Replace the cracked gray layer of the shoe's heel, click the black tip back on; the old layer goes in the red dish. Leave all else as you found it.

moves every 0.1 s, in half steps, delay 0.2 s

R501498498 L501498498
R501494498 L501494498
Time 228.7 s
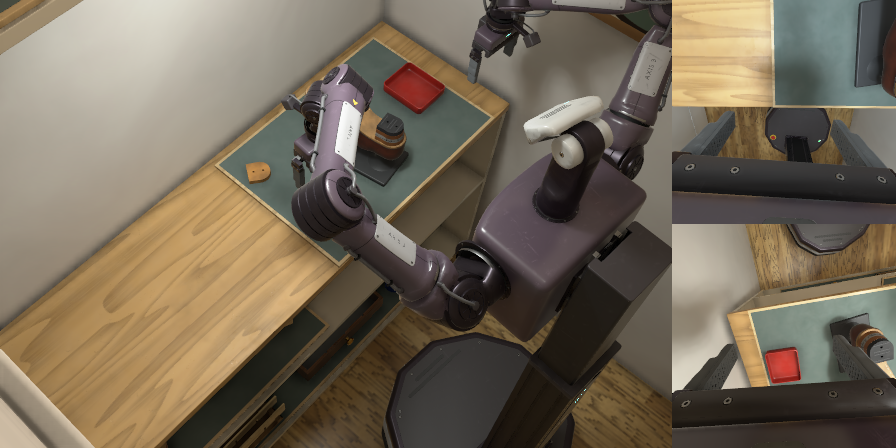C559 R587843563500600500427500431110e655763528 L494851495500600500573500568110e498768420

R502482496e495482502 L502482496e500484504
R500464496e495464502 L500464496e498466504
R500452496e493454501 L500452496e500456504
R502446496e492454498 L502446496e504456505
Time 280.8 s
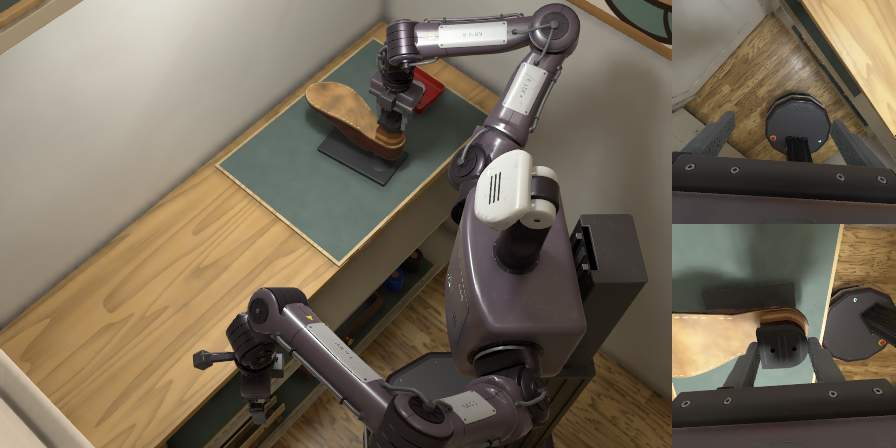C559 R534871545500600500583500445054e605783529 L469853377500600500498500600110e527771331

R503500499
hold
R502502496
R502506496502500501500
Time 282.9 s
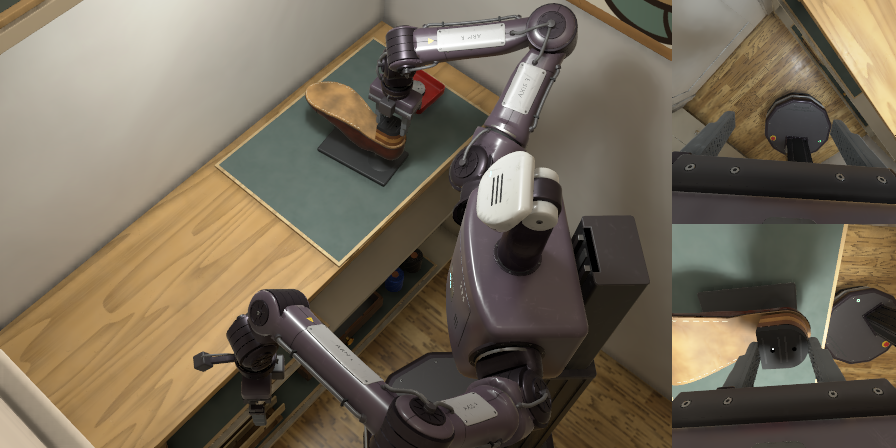C559 R534875545500600501583500444054e604784530 L469853377500600500498500600110e527771331

R501494498
R501492498
hold
hold
R502498496
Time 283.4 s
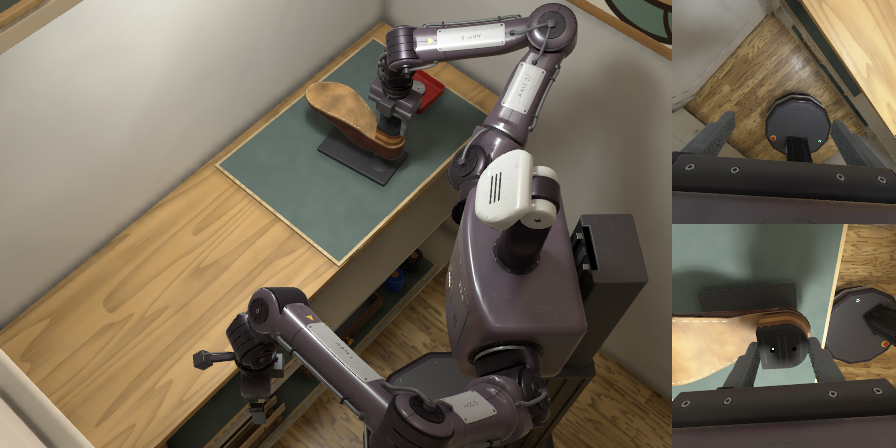C559 R534875545500600501583500444054e604784530 L469853377500600500498500600110e527771331

hold
R502498496500500500500
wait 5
R503498499500500500513
hold
hold
hold
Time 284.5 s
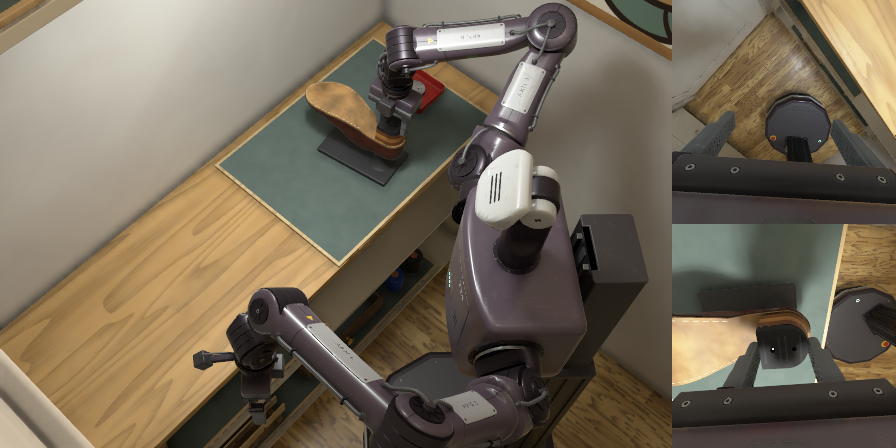C559 R534875545500600501583500444060e604784530 L469853377500600500498500600110e527771331

R504494497
R502470496
R504444493499500502518
R508420484
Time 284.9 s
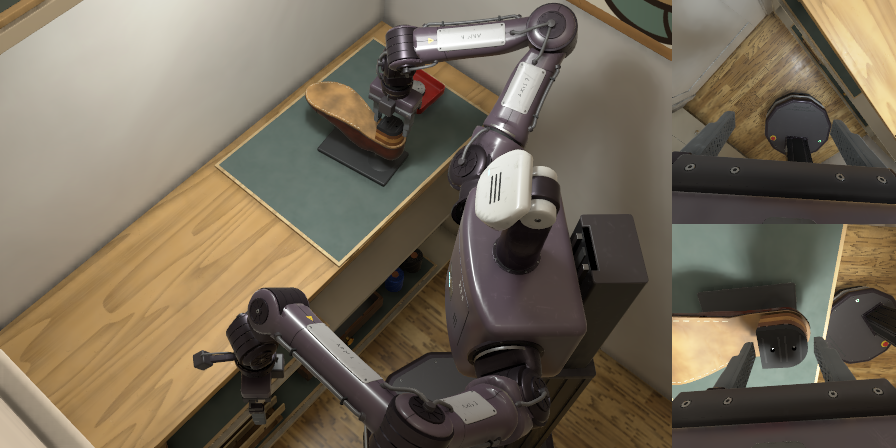C559 R534871545500600501583500444073e604783529 L468853378500600500498500600110e527771331

R515408472e518466462
R519414460e520466458
R520430454
R519450460
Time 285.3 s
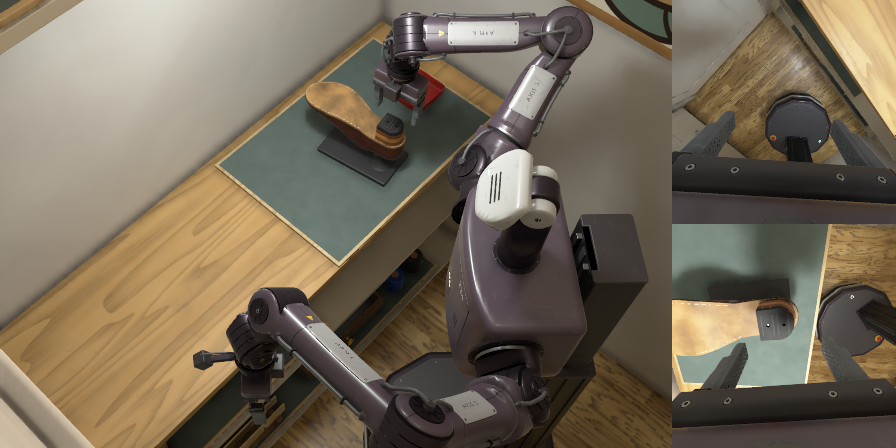C559 R537855540499600501583501444085e610777521 L469853377500600500498500600110e527771331

R512468473e509502491
R507486486e502506501
hold
hold
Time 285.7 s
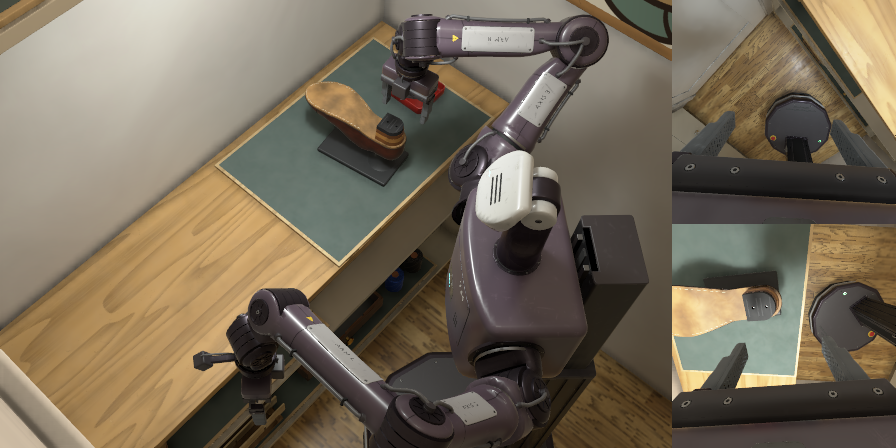C559 R539847533499600501583501444085e613777518 L469853377500600500498500600110e527771331

hold
hold
hold
hold
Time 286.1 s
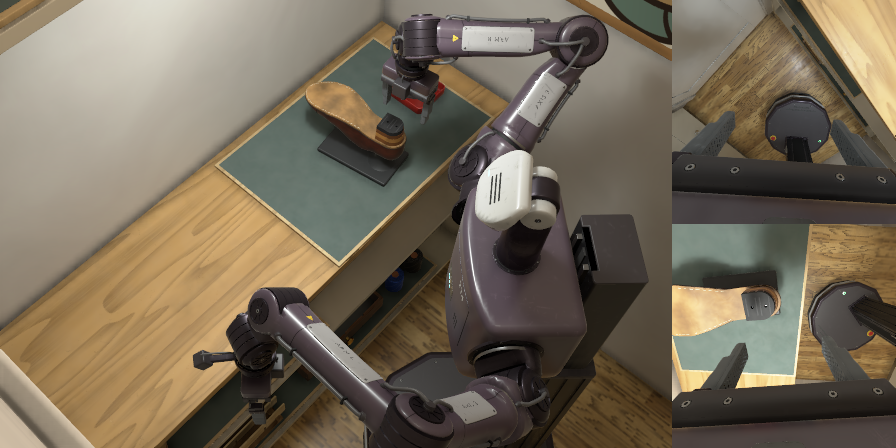C559 R539847533500600500583501444085e613777518 L469853377500600500498500600110e527771331

hold
hold
R502498496
hold
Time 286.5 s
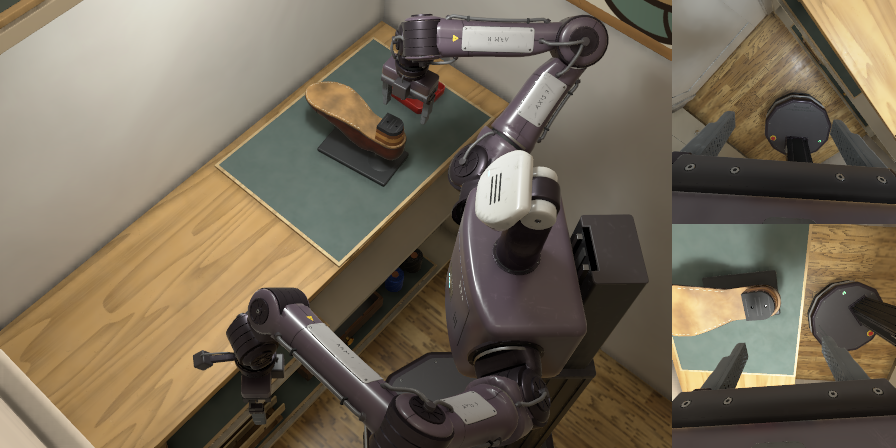C559 R539847534500600500583500444085e613777518 L469853377500600500498500600110e527771331

hold
hold
hold
hold
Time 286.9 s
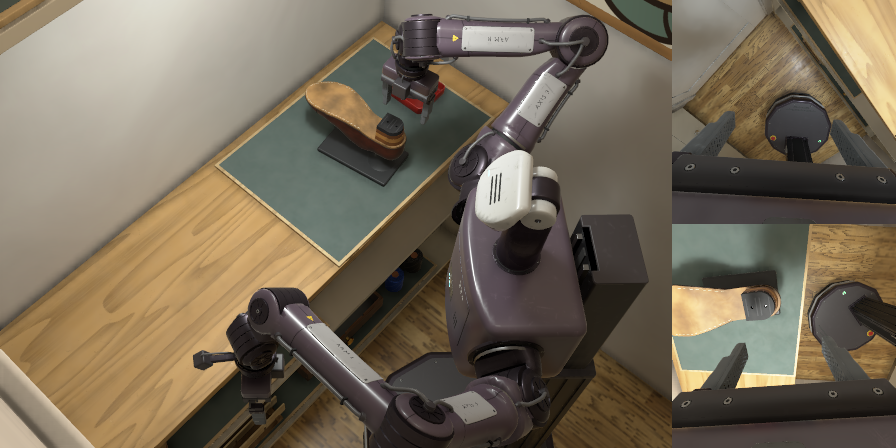C559 R539847533500600500583501444085e613777518 L469853377500600500498500600110e527771331

done
